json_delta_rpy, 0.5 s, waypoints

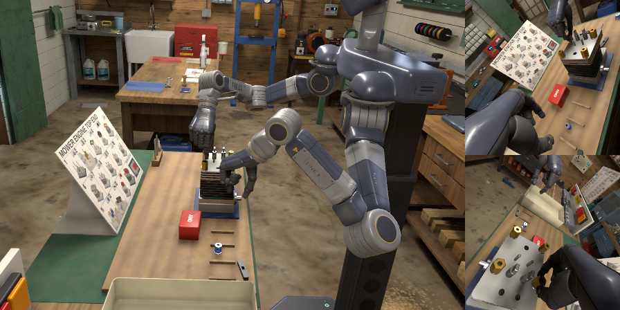R 483 -45 194, 0 0 -100, 19 98 0, 2, tips 9 34 123, 17 59 125, 7 44 67, -10 40 59, -21 40 54. L 394 266 223, 0 0 -100, -82 57 0, 19, tips 14 -24 124, 15 -72 125, 6 -44 74, -10 -40 66, -21 -39 60. Base. Camera 457 1158 722, -4 -91 -41, -100 2 6

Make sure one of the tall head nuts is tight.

{"right": {"position": {"x": 1.6, "y": 0.2, "z": 0.5}, "rotation": {"roll": 0.0, "pitch": 0.0, "yaw": -7.4}, "grip": 0.00, "thumb": {"thumb_x": 13.8, "thumb_y": 33.9, "thumb_z": -16.5}, "index": {"index_x": 4.4, "index_y": -30.1, "index_z": -15.8}, "middle": {"middle_x": 0.0, "middle_y": 0.0, "middle_z": -4.0}, "ring": {"ring_x": 0.0, "ring_y": 1.3, "ring_z": -2.7}, "little": {"little_x": -0.1, "little_y": 1.3, "little_z": -2.7}}, "left": {"position": {"x": 0.3, "y": -0.1, "z": -0.2}, "thumb": {"thumb_x": 0.2, "thumb_y": 0.0, "thumb_z": 0.0}, "index": {"index_x": -0.2, "index_y": 0.3, "index_z": 0.5}, "middle": {"middle_x": 0.2, "middle_y": 0.0, "middle_z": -0.1}, "ring": {"ring_x": -0.2, "ring_y": 0.1, "ring_z": 0.1}, "little": {"little_x": 0.2, "little_y": 0.1, "little_z": 0.2}}}
